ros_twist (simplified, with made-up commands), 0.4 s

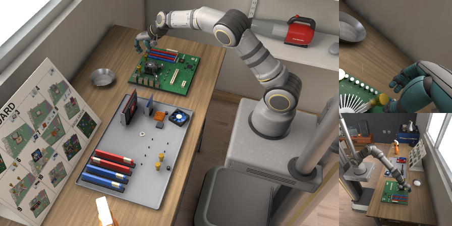R 614 -200 68, 0 0 -100, 97 -25 0, 25, tips 8 18 105, 18 56 105, 3 56 105. Base. Camera 206 798 926, 18 -63 -76, -95 -31 3

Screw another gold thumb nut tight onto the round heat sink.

twist: {linear: {x: -0.077, y: 0.023, z: -0.002}, angular: {x: 0.00, y: 0.00, z: 0.00}}
gripper: {position: 0.020}
thumb: {thumb_x: 0.008, thumb_y: 0.004, thumb_z: -0.002}
index: {index_x: 0.000, index_y: 0.004, index_z: 0.000}
middle: {middle_x: 0.000, middle_y: 0.000, middle_z: 0.000}
cmd_vel: {linear: {x: -0.001, y: 0.000}, angular: {z: 0.000}}
